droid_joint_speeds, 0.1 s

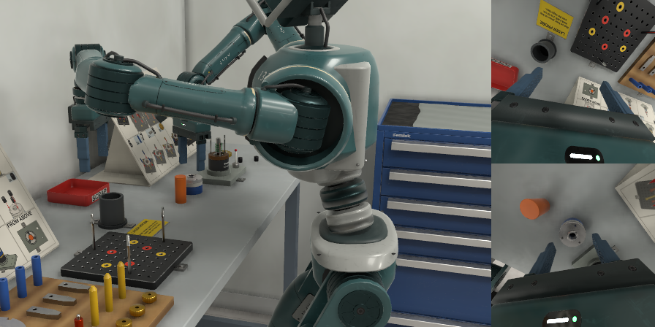R joints -31 120 10 127 -82 56 1, 341 -331 81, 1 0 -100, 71 -71 1, 70. L joints 102 15 -94 82 -79 91 -113, 483 21 187, 0 0 -100, 0 100 0, 110. Torso joints 401. Base. Camera 28 1324 570, 10 -95 -28, -99 -10 1

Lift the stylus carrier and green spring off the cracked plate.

[1.29, -0.37, -0.68, -0.02, 0.34, 0.72, -0.19, 0.36, 0.00, 0.00, 0.00, 0.00, 0.00, 0.00, 0.00, 0.00, 0.000, 0.000, 0.000, 0.00]
